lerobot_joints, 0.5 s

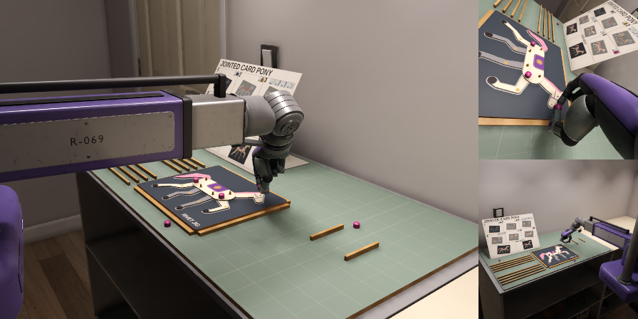R joints -7 87 82 34 -73 -72, 627 177 60, 0 -1 -100, 29 96 -1, 0, tips 18 35 104, 19 60 104, 7 32 69, -7 29 64, -16 31 57. Torso joints 697. Base. Camera 206 -639 452, 39 86 -33, 91 -41 0
{"j1.pos": -6.9, "j2.pos": 87.4, "j3.pos": 81.9, "j4.pos": 34.4, "j5.pos": -73.4, "j6.pos": -72.1, "grip.pos": 0, "thumb_x.pos": 18.2, "thumb_y.pos": 35.4, "thumb_z.pos": 103.8, "index_x.pos": 19.3, "index_y.pos": 59.5, "index_z.pos": 104.1, "middle_x.pos": 6.7, "middle_y.pos": 32.2, "middle_z.pos": 69.3, "ring_x.pos": -7.4, "ring_y.pos": 29.0, "ring_z.pos": 64.3, "little_x.pos": -16.4, "little_y.pos": 31.1, "little_z.pos": 56.6, "t1.pos": 697.5, "forward.pos": 0.0, "left.pos": 0.0, "turn_left.pos": 0.0}

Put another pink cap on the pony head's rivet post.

{"j1.pos": -15.7, "j2.pos": 85.9, "j3.pos": 68.6, "j4.pos": 34.1, "j5.pos": -69.3, "j6.pos": -68.6, "grip.pos": 0, "thumb_x.pos": 18.5, "thumb_y.pos": 38.9, "thumb_z.pos": 101.5, "index_x.pos": 19.8, "index_y.pos": 54.7, "index_z.pos": 101.9, "middle_x.pos": 6.6, "middle_y.pos": 32.3, "middle_z.pos": 69.3, "ring_x.pos": -7.7, "ring_y.pos": 29.3, "ring_z.pos": 62.5, "little_x.pos": -15.7, "little_y.pos": 31.1, "little_z.pos": 57.6, "t1.pos": 697.5, "forward.pos": 0.0, "left.pos": 0.0, "turn_left.pos": 0.0}
